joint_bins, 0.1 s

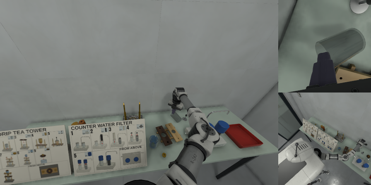R joints 53 82 -86 54 -99 88 41, 845 -289 84, 0 -1 -100, -64 -77 1, 0. Torso joints 672. Base. Camera 258 2 701, 82 2 -57, 2 -100 0

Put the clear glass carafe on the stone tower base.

130 128 128 129 128 128 128 1 128 128 128 128
